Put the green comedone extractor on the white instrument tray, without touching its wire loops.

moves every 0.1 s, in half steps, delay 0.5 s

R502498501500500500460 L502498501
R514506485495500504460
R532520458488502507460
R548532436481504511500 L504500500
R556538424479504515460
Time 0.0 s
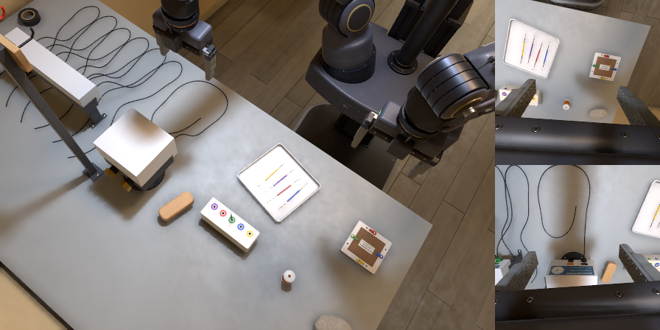C565 R476671387500600500585500448110e528603444 L575661327500600500585500448110e647596358

R559540419476504515460
R559544416474502514460
R556546417477504514467
R553546418477504514500
R552546419476504515500
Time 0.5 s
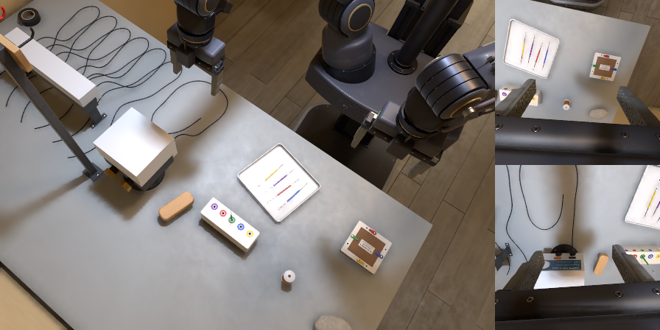C565 R484677374492599489584501446077e531601444 L575661327501600500585500448110e647596358

R550548418476504515500
R550552415476504515500
R547556416474504514500
R541558422476502515500e507516412
R532556428477502514500e512522408
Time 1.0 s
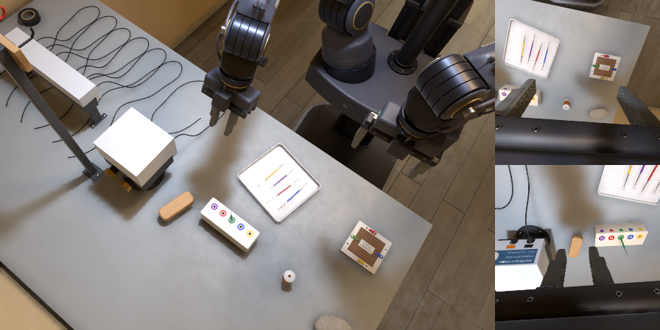C565 R496689354479593471582500443030e530601440 L575661327501600500585500448110e647596358

R521556438481504511500e510528411
R510554447484502511500e498536422
R499540464485502509500
R496520483
hold
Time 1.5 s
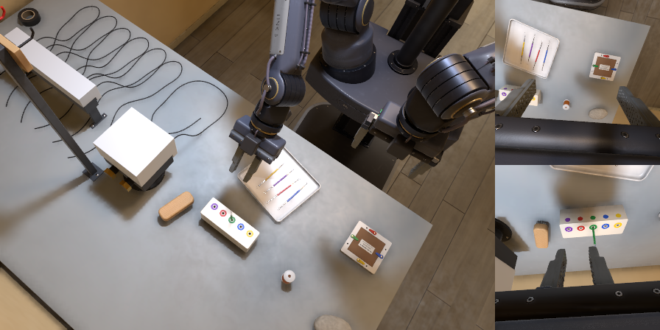C565 R507703332466582453580499441030e530604421 L575661327500600500585500448110e647596358

hold
hold
hold
hold
R501498503
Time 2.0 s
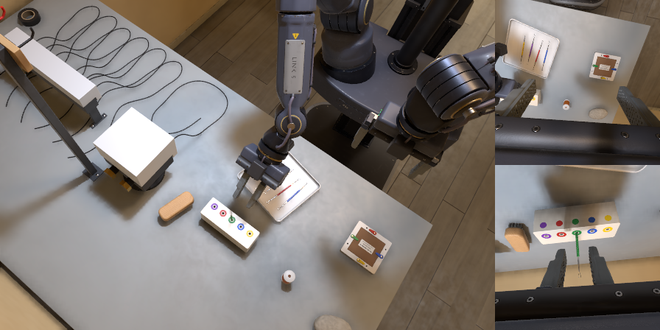C565 R509714322460573445579497439030e529612405 L575662327500600500585500448110e647596358

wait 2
R489520484
R477542466
R477544466
R482530476500500500470
R491514487
R496506495
hold
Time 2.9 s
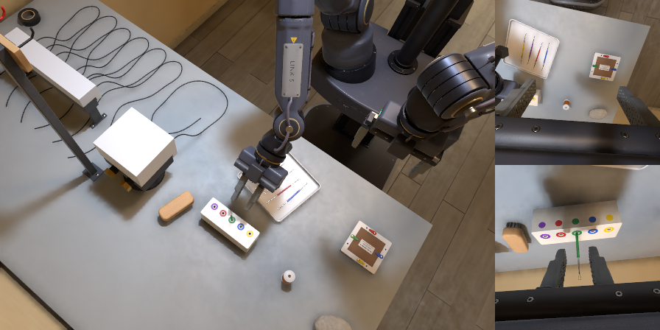C565 R507717319460573445579498439030e528613404 L575661327500600500585500448110e647596358

hold
hold
hold
hold
hold
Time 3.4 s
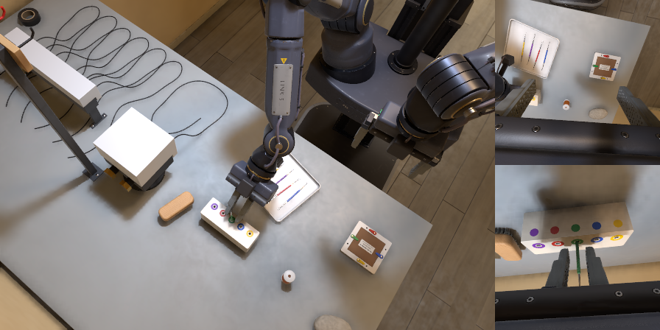C565 R503723315460573445579498439014e525620397 L575661327500600500585500448110e647596358

R502478501
R502458501
R501442503
R501438506504500498500
R506450513511502490500e512472529
R513470525520504484500e491488532
R519484536523502479500e478498531
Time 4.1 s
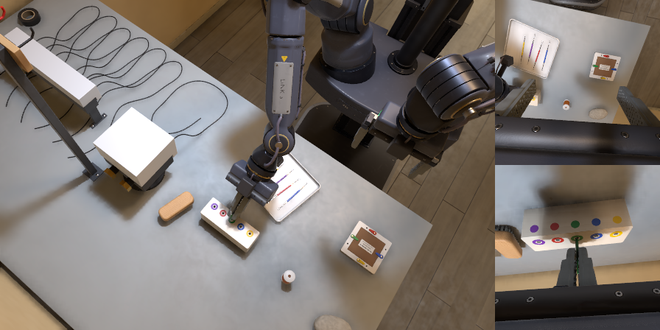C565 R503720314460573445579498439003e525619398 L575662327500600500585500448110e647596358

R525494542527502477500
R527502546529502473500
R527506546529504473500
R527508546529504473500
R528510544529504473500
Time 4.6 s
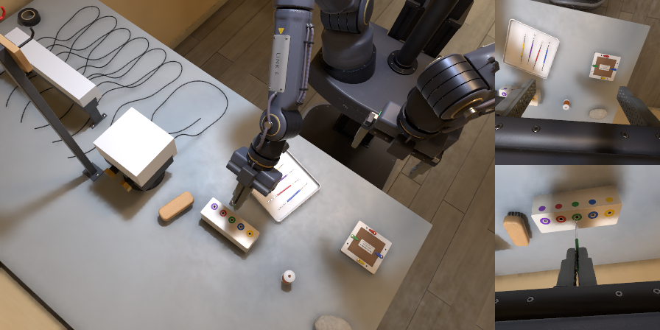C565 R506708319467583455578497437003e528611408 L575661327500600500585500448110e647596358

R527512543529502473500
R524514544531502475500
R525516542530504476500
R525516542528504475500
R523518541528504475500
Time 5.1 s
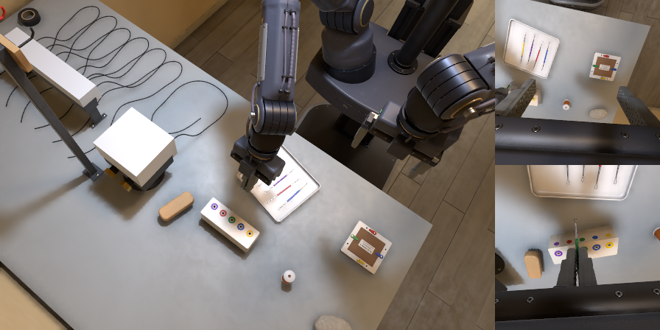C565 R512709330486596476575495434003e523613411 L575661327500600500585500448110e647596358

R522520540529504473500
R523522538528504475500
R521524537530504476500
R519526536530504476500
R519530534528504475500e477554473
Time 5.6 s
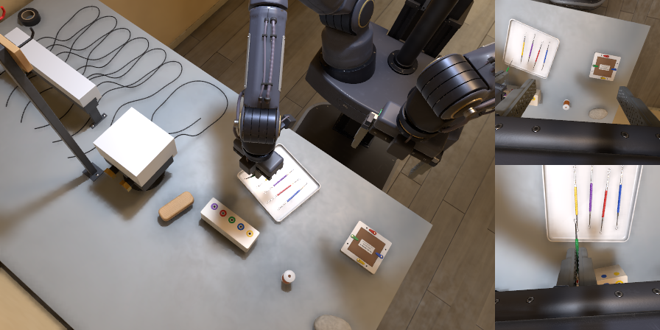C565 R519714341510600502572494431003e518618409 L575661327500600500585500448110e647596358

R518534531529504473500e475564472
R516536527529502473500
R511536519527502477500
R509536513525504480500
R505528508517502485500
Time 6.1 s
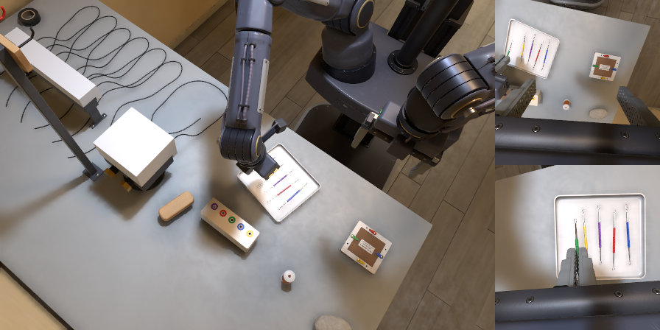C565 R524720350533591526568497427003e513628404 L575661327500600500585500448110e647596358

hold
hold
hold
hold
R502500501
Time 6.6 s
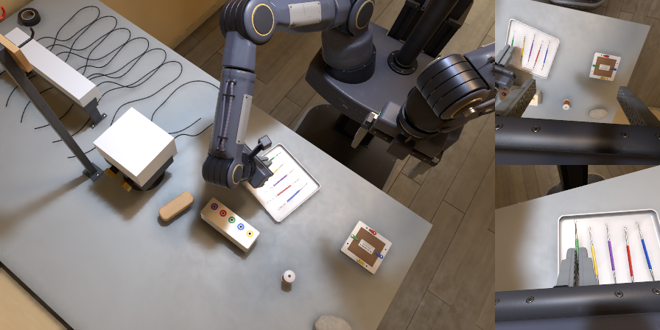C565 R527730355552572545565500424003e508645396 L575661327500600500585500448110e647596358

hold
hold
R502500501
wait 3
R503514502502500501500
R503530502
R502528501
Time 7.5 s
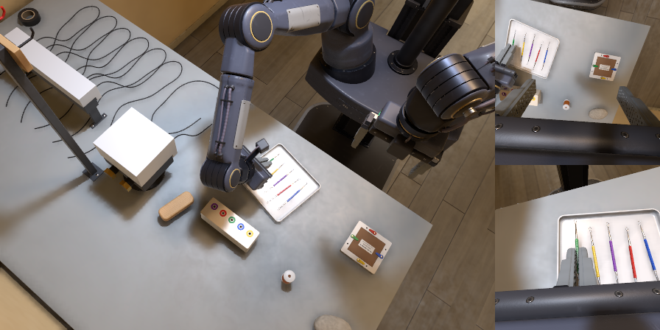C565 R527731356554571546565499424003e508648394 L575661327500600500585500448110e647596358

R502516501
R502508501
hold
hold
R502498501500502500510
hold
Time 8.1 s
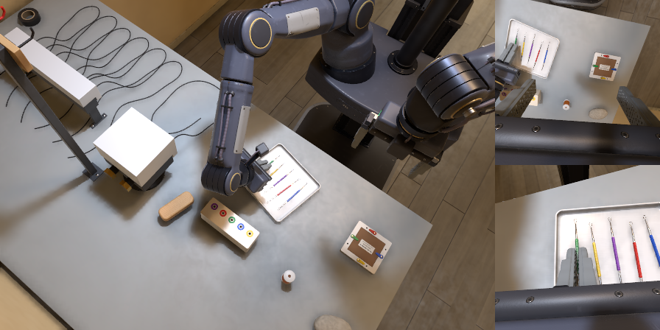C565 R527736356553571547566500424003e508651393 L575661327500600500585500448110e647596358

R501498503500500500500
hold
R502496501
R502476501
R502452501500500500527
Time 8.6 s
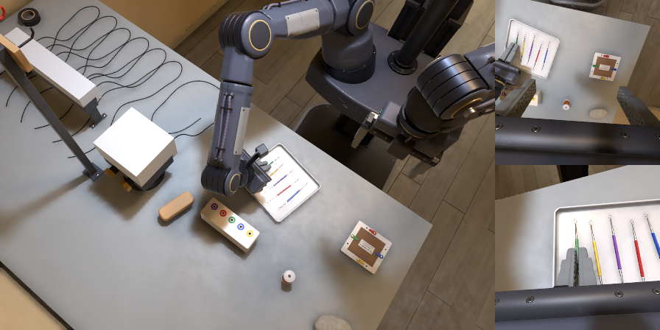C565 R527737356554571546565500424003e508652393 L575661327500600500585500448110e647596358

R502424501
R502404501
R503400499e508452522
R503416499
R502450501
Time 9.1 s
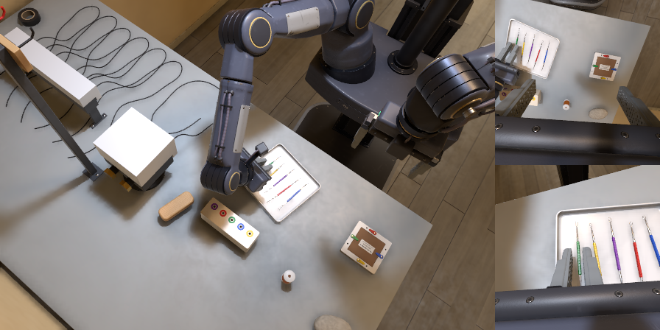C565 R527734356554570546565500424020e508650393 L575661327500600500585500448110e647596358

R502482501
hold
hold
hold
hold
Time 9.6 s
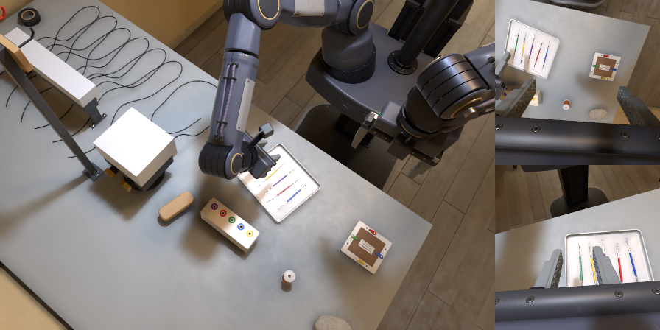C565 R527711356554571546565500424040e510638398 L575661327500600500585500448110e647596358

R502498501
hold
hold
hold
hold
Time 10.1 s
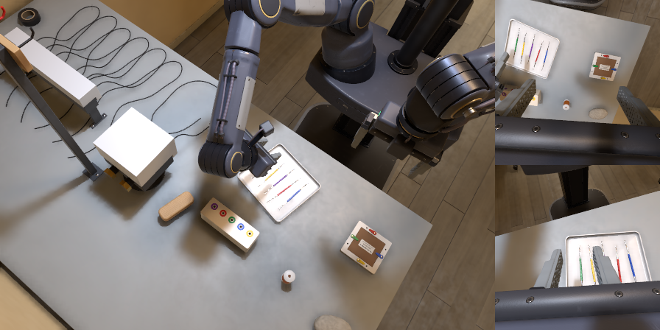C565 R527711356554570546565500424040e510637399 L575661327500600500585500448110e647596358

hold
hold
hold
hold
hold
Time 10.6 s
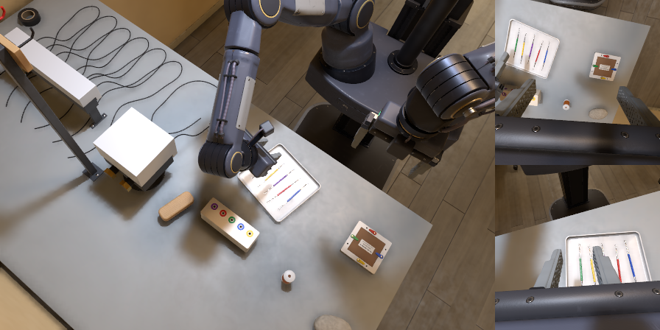C565 R527711356554570546565500424040e510637399 L575661327500600500585500448110e647596358

done
